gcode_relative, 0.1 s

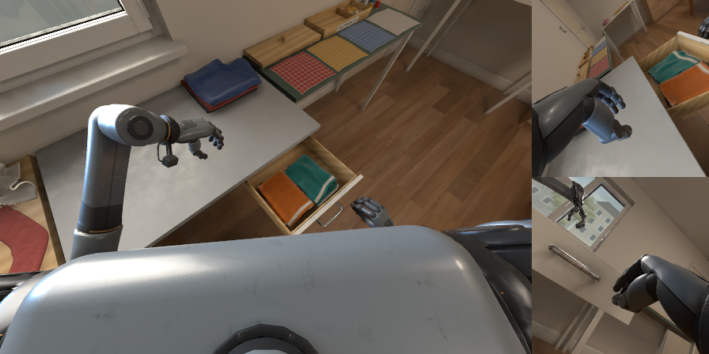R 281 -374 678, 73 48 -48, 41 25 88, 4, tips 17 37 124, 24 57 125, 6 57 125, -14 57 121. L 436 135 908, 4 -5 -100, -67 74 -6, 34, tips 17 -21 124, 26 -72 125, 6 -72 125, -15 -72 121. Base. Head -5 64. Camera 112 -5 1356, 44 -4 -90, -9 -100 0

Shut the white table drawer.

T1 G91 G1 X2.2 Y0.9 Z-0.2 A-0.3 B0.0 C0.0 S4.1
T2 G91 G1 X0.0 Y0.0 Z0.0 A0.0 B0.0 C0.0 S34.2
